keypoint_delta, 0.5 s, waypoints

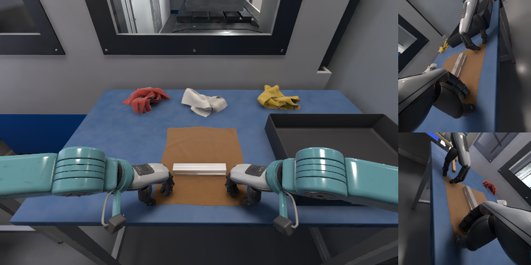R 104 442 235, 0 100 1, -71 -1 71, 19, tips 15 29 124, 21 64 126, 4 64 125. L -102 441 237, 0 100 0, -71 0 -71, 22, tips 15 -28 125, 21 -66 126, 4 -64 125. Base. Head 0 43. Camera 456, 0 68 73, 100 0 0

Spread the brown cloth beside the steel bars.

R497503504489499510511500488t500506500i500490499m500491500 L504503505513499512485500485t500490500i500511500m500509500 B500499500 E500500
